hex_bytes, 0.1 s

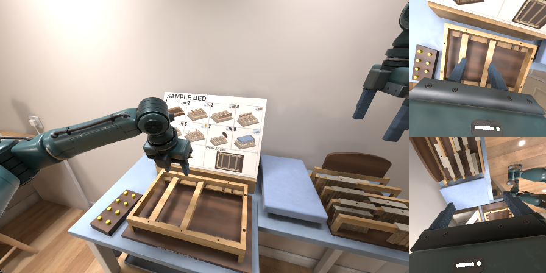R 388 151 340, 1 100 0, -27 0 -96, 110. L -83 319 378, 10 94 32, 96 -2 -27, 50. Base. Head 16 29. Camera 501, 0 48 88, 100 0 0

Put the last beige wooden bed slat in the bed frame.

8008008008008008000008008008008008008008C180E730804800800
